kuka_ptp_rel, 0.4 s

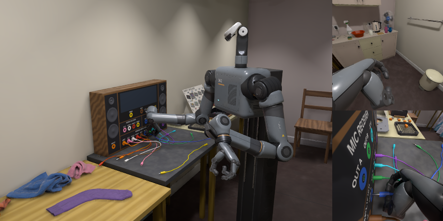R joints -1 18 23 87 -6 -96 155, 370 -612 39, 44 -29 -85, -90 -17 -40, 1, tips 16 33 108, 25 56 109, 6 46 63, -14 43 57. L joints -10 19 -7 128 -25 -108 125, 427 406 210, 53 11 -84, 39 -91 13, 10, tips 18 -28 107, 26 -64 109, 6 -44 75, -13 -40 67. Torso joints 772. Base. Camera 942 1170 702, -36 -90 -25, -93 37 -1

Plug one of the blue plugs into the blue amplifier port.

R: PTP_REL {A1 1.59, A2 -3.17, A3 1.44, A4 -2.09, A5 -7.39, A6 6.07, A7 5.74}
R: GRIP(0.0)
R: SET_thumb({thumb_x 0.0, thumb_y 5.9, thumb_z -2.7})
R: SET_index({index_x -0.5, index_y -4.2, index_z -2.9})
R: SET_middle({middle_x 0.0, middle_y -1.0, middle_z 1.1})
L: PTP_REL {A1 0.23, A2 0.00, A3 -0.11, A4 -0.16, A5 -0.06, A6 -0.14, A7 0.01}
L: GRIP(9.9)
